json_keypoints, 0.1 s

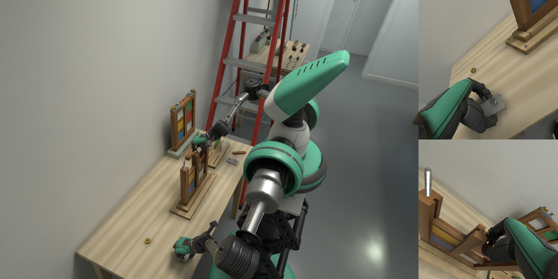R 404 -31 251, 0 0 -100, 100 0 0, 0, tips 15 38 125, 25 53 126, 5 53 125, -10 43 56, -22 42 51. L 272 342 14, 0 0 -100, -100 2 0, 32, tips 15 -22 124, 23 -68 125, 6 -69 124, -10 -41 56, -22 -41 51. Base. Camera -33 886 1158, 30 -72 -62, -90 -43 5
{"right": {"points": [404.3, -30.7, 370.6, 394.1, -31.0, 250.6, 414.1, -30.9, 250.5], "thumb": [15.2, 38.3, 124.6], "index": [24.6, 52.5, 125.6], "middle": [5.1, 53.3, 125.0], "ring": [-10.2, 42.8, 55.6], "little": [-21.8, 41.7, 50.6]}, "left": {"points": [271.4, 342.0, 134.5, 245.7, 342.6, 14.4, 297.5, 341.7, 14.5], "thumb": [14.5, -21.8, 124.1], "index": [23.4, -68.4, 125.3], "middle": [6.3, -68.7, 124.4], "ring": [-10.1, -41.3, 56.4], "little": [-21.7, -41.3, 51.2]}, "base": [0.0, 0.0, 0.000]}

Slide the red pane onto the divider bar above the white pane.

{"right": {"points": [404.2, -30.7, 336.3, 394.2, -31.0, 216.3, 414.2, -30.8, 216.3], "thumb": [18.8, 59.8, 116.3], "index": [21.0, 40.7, 120.3], "middle": [5.4, 45.4, 120.4], "ring": [-10.3, 43.1, 55.2], "little": [-21.4, 41.7, 50.7]}, "left": {"points": [271.2, 342.3, 133.3, 252.8, 342.9, 13.3, 289.7, 342.3, 13.3], "thumb": [16.7, -41.6, 119.4], "index": [22.1, -58.8, 122.5], "middle": [5.6, -60.6, 121.9], "ring": [-10.2, -43.3, 55.4], "little": [-21.1, -40.7, 51.6]}, "base": [0.1, 0.0, 0.000]}
